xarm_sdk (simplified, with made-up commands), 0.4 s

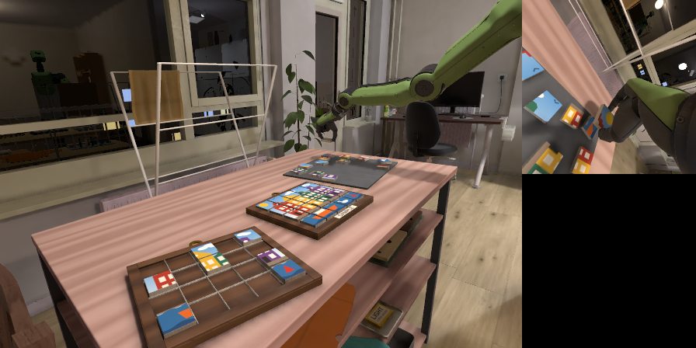R 660 -504 105, 0 -42 -91, 98 -16 8, 25, tips 15 19 124, 14 73 125, 7 45 62, -10 42 56. Base. Camera 288 749 335, 48 -83 -29, -87 -48 -5
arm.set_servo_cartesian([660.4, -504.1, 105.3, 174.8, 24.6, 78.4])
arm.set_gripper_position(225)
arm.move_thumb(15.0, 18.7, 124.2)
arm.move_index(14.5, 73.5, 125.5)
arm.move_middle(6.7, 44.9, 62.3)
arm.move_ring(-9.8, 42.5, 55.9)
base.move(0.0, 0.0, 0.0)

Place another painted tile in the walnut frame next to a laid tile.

arm.set_servo_cartesian([661.0, -503.0, 105.1, 174.8, 24.7, 78.3])
arm.set_gripper_position(93)
arm.move_thumb(15.8, 31.2, 122.2)
arm.move_index(15.9, 61.5, 123.5)
arm.move_middle(6.7, 44.9, 62.2)
arm.move_ring(-9.8, 42.5, 55.8)
base.move(0.0, 0.0, 10.5)
